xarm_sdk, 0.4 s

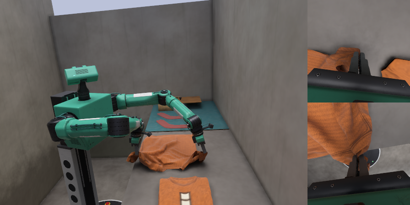R 355 76 120, -6 -3 -100, 32 -95 1, 4. L 774 208 126, 27 9 -96, 32 -95 0, 4. Base. Camera 1049 -1055 840, -41 87 -28, 91 41 -8
right.set_servo_cartesian([355.0, 76.0, 119.5, 179.7, 3.8, 18.7])
right.set_gripper_position(34)
left.set_servo_cartesian([773.8, 207.8, 125.7, 180.0, -16.6, 19.0])
left.set_gripper_position(28)
base.move(0.0, 0.0, 0.0)

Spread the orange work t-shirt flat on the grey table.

right.set_servo_cartesian([362.9, 84.2, 131.9, 179.8, 4.5, 18.6])
right.set_gripper_position(0)
left.set_servo_cartesian([807.0, 231.5, 134.1, 180.0, -20.9, 19.0])
left.set_gripper_position(23)
base.move(0.1, -0.1, 0.0)
